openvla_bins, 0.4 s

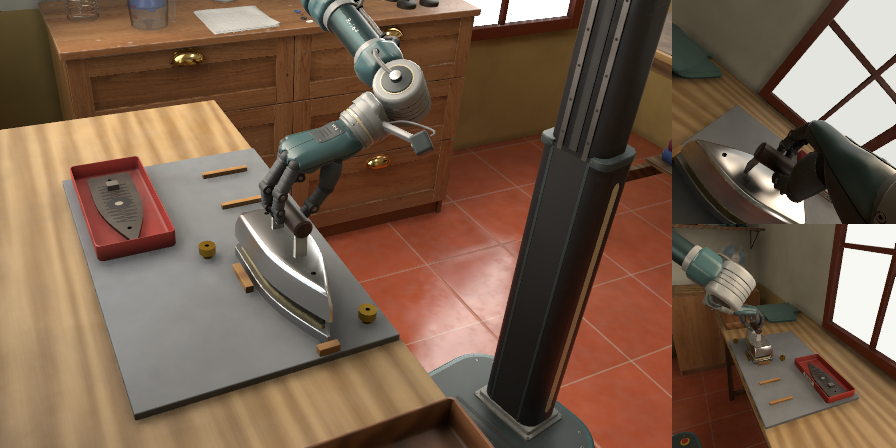R -62 -15 969, -37 83 42, -82 -9 -56, 21, tips 14 29 124, 24 65 125, 6 65 125, -10 43 56, -22 42 51. Base. Camera 669, 5 -83 -55

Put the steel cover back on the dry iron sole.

129 127 127 135 128 135 17 128 128 128 128 128 128 128 128 128 128 128 128 128 128 128 128 128 128
